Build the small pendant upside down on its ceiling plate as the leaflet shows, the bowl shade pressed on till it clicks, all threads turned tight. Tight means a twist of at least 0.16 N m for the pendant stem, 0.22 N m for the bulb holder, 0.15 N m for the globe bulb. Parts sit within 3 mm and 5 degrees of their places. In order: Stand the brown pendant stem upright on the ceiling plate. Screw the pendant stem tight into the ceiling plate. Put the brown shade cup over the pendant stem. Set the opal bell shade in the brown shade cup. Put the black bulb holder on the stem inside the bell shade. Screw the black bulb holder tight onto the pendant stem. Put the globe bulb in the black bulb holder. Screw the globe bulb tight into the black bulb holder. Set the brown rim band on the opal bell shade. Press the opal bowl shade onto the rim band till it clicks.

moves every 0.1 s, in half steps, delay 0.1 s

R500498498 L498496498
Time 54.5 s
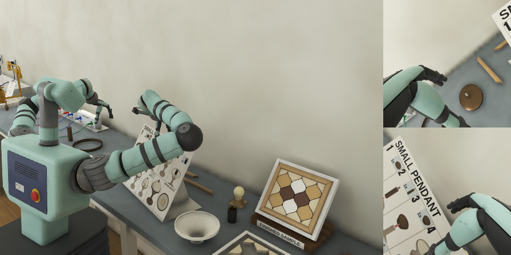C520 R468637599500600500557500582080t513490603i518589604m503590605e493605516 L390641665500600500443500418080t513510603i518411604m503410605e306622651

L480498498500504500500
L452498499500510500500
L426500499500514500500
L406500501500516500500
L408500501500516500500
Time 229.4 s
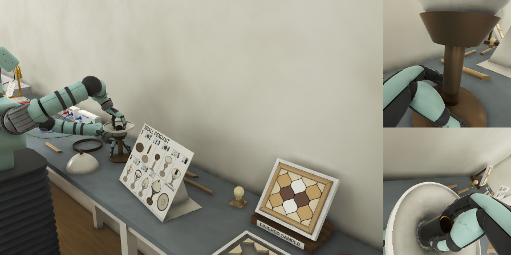C520 R400665699501600500595499469041t513512605i518566606m503566606e386593638 L400703699524564427403509476080t513511603i518411604m504409605e295665721

R498500500500394502500e535514412 Lm497518502
R500498498500394502500
R500500498500394502500 Lm497519502
R500500498500394502500
R500500498498394502500 Lt491481503
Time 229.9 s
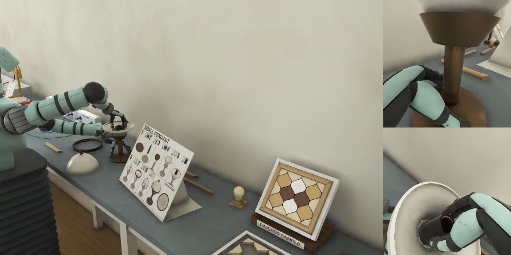C520 R399664699501600499575500566041t513512605i518566606m503566606e394595615 L400703699524564427403509476080t513511603i518411604m504410605e295666721

R502498500500420502500 Lm497519501
R504498502502464502500
R502500502502492502500
hold
Lt491480503
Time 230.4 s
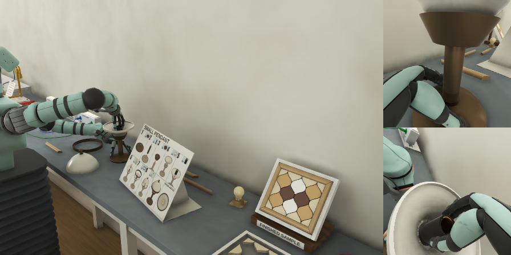C520 R400665699501600500527500596041t513512605i518566606m503566606e396599606 L400703699525564427403509475080t513512603i518411604m504410605e295666721

R500498500
Lm497520501
R502500502
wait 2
Lt491479503
hold
Rt500503500i500496500m500497500
Rt500506500i500494500m500494500
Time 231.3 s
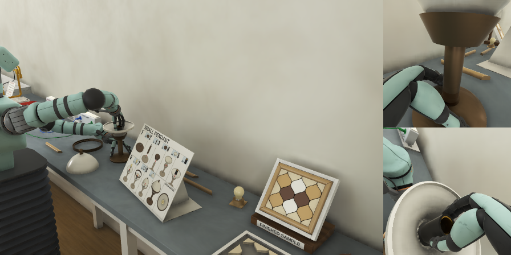C520 R400665699500600500528500596041t513512605i518566606m503566606e396599606 L400703699524564427403509476080t513511603i518411604m504410605e295666721

Ri500494500
Rt500505500m500496500 Lm497521501
R500498500500502500500t501514497i499490498m500496499 Lt490478503
R500498500500506500500t502527491i499482494m500491496
R498498500500510500500t503530489i499480493m500490496
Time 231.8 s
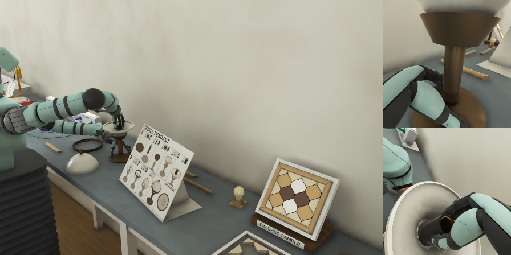C520 R400665699500600500529500596031t513517605i518561606m503561606e396599606 L400703699524564427403509476080t513511603i518411604m504410605e295666721

R498498502498526500500t502524493i499484495m501492497
R500496502500548500500t502520494i499486496m501493498
R500498502500574500500t502518495i499488497m501494498 Lt491478503
R500498502500594500500t502514497i499490498m500496499
R500498502500602498500t502512497i498492498m500497499
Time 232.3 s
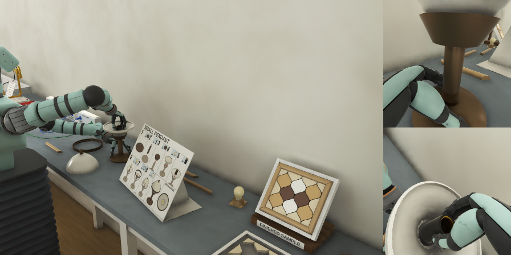C520 R400665699500600500569501572030t512518604i519560605m503561605e395597611 L400703699524564427403509476080t513511603i518411604m504410605e295666721

R500498502500602498500t502511498i498493498 Lm497522500
R500498502500604500500t502510498
R500498500500604500500t502512497i499491498
R500496500498604498500t502519495i500488497m501494498 Lt491477503
R500496500498604500500t502521494i499486496m501493498
